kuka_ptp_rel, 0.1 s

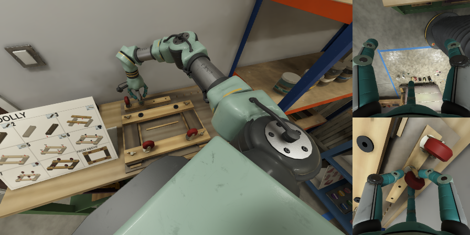R joints 93 28 -114 60 -101 85 -151, 626 -265 83, 0 0 -100, 91 -42 0, 38, tips 0 -27 146, 23 13 147, -24 14 146. L joints -10 121 11 122 -90 88 -81, 346 396 282, 0 0 -100, 0 -100 0, 142, tips 0 82 147, 71 -41 147, -71 -41 147. Torso joints 436. Base. Head -42 52. Camera 81 -50 604, 45 -42 -79, -68 -74 0

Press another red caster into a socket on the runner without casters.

R: PTP_REL {A1 0.01, A2 0.02, A3 -0.01, A4 0.05, A5 -0.01, A6 -0.01, A7 0.03}
R: GRIP(29.7)
R: SET_thumb({thumb_x 0.0, thumb_y 1.0, thumb_z 0.0})
R: SET_index({index_x -1.5, index_y -0.9, index_z 0.0})
R: SET_middle({middle_x 1.2, middle_y -0.3, middle_z 0.0})
